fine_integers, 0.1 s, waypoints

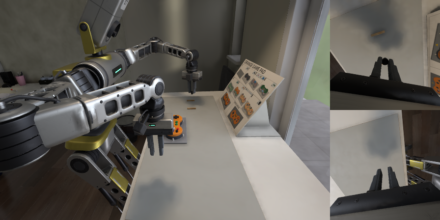R 292 -277 122, 0 0 -100, -100 1 0, 17. L 436 309 105, 0 1 -100, 86 -51 0, 18. Base. Camera 375 -712 470, -10 90 -43, 99 8 -7
29220,-27743,12164,-22099,22328,-5,1727,43603,30931,10479,-27258,-15560,-85,1792,0,0,0

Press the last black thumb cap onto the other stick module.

29266,-27757,12194,-22078,22304,3,1727,37858,14970,10495,-27353,-15467,26,0,58,2,-8
